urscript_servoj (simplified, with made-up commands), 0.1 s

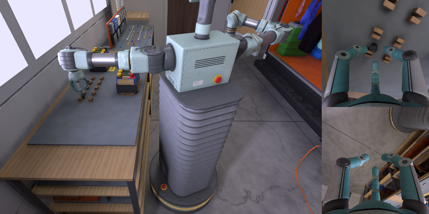R joints 117 85 -105 125 -123 121 108, 328 -421 232, 0 0 -100, 33 94 0, 34, tips 0 -25 146, 22 12 147, -22 12 147. L joints 92 72 -111 70 -107 85 -86, 443 602 75, 0 0 -100, 53 -85 0, 44, tips 0 30 147, 26 -15 147, -26 -15 147. Torso joints 381. Base. Camera -640 439 729, 72 -27 -64, -35 -94 1
right: servoj([2.0411, 1.4828, -1.8349, 2.1902, -2.1476, 2.1196, 1.8911])
right: rq_move(194)
right: set_thumb([0.000, -0.025, 0.146])
right: set_index([0.022, 0.012, 0.147])
right: set_middle([-0.022, 0.012, 0.147])
left: servoj([1.5971, 1.2647, -1.9421, 1.2289, -1.8694, 1.4789, -1.5010])
left: rq_move(176)
left: set_thumb([0.000, 0.030, 0.147])
left: set_index([0.026, -0.015, 0.147])
left: set_middle([-0.026, -0.015, 0.147])
set_torso([0.381])
set_base([0.000, 0.000, 0.0000])

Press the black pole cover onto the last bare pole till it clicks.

right: rq_move(193)
right: set_index([0.022, 0.013, 0.147])
right: set_middle([-0.022, 0.013, 0.147])
left: servoj([1.5978, 1.2636, -1.9417, 1.2329, -1.8716, 1.4789, -1.4972])
set_base([0.000, 0.000, -0.0003])
